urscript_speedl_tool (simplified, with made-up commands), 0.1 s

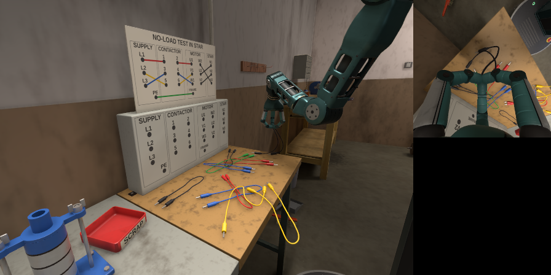R 319 231 940, 0 100 0, -30 0 -95, 0, tips 0 -7 136, 6 3 136, -6 4 136. Base. Camera 381, -1 27 96, 100 4 0

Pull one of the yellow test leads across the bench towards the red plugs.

speedl(in_tool([0.138, 0.066, 0.158, 0.00, 0.00, 0.00]), a=5)
rq_move(255)
set_thumb([0.000, 0.000, 0.000])
set_index([0.000, 0.000, 0.000])
set_middle([0.000, 0.000, 0.000])
set_base([0.000, 0.000, 0.00])
